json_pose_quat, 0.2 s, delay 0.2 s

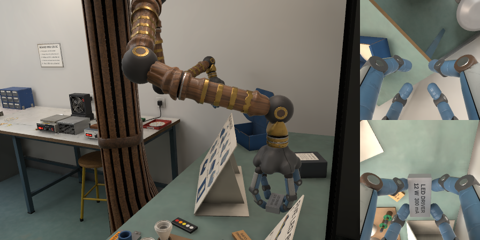R 389 -740 125, 0 0 -100, 18 -98 0, 57, tips 0 -39 178, 37 1 178, 2 37 178, -37 -1 178. L 486 383 167, 16 -32 -93, -78 53 -32, 49, tips 0 35 179, 34 0 179, 0 -34 179, -35 0 179. Base. Camera 36 -1544 629, 9 96 -27, 99 -11 -5
{"right": {"position": [0.389, -0.740, 0.125], "rotation": [0.002, 0.996, 0.091, -0.001], "gripper": 0.057, "thumb": [0.000, -0.039, 0.178], "index": [0.037, 0.001, 0.178], "middle": [0.002, 0.037, 0.178], "ring": [-0.037, -0.001, 0.178]}, "left": {"position": [0.486, 0.383, 0.167], "rotation": [0.000, -0.448, 0.875, -0.182], "gripper": 0.049, "thumb": [0.000, 0.035, 0.179], "index": [0.034, 0.000, 0.179], "middle": [0.000, -0.034, 0.179], "ring": [-0.035, 0.000, 0.179]}, "base": [0.000, 0.000, 0.000]}

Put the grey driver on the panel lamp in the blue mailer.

{"right": {"position": [0.442, -0.653, 0.131], "rotation": [-0.001, 0.994, 0.107, -0.001], "gripper": 0.042, "thumb": [0.000, -0.032, 0.175], "index": [0.025, -0.004, 0.173], "middle": [-0.002, 0.025, 0.173], "ring": [-0.025, 0.004, 0.173]}, "left": {"gripper": 0.050}}
